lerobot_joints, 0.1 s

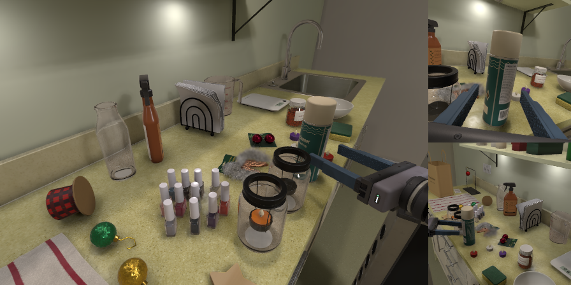R joints 21 33 141 -79 85 -6, 161 -324 98, -52 -85 -11, -85 52 -1, 84. Torso joints 791. Camera 682 -297 388, -72 -49 -49, -56 83 -1
{"j1.pos": 21.0, "j2.pos": 33.1, "j3.pos": 140.7, "j4.pos": -79.0, "j5.pos": 84.7, "j6.pos": -5.8, "grip.pos": 66, "t1.pos": 791.3}

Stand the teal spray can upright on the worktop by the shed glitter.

{"j1.pos": 14.7, "j2.pos": 31.8, "j3.pos": 139.4, "j4.pos": -72.4, "j5.pos": 86.3, "j6.pos": -8.2, "grip.pos": 66, "t1.pos": 791.3}
